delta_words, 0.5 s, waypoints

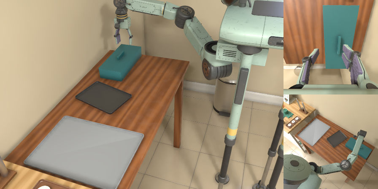R -143 770 1578, 0 100 1, -93 -1 37, 70. Base. Camera 961, -3 60 80, 100 5 0

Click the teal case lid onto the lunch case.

R right 4 up 4 near 4 tipaway 0
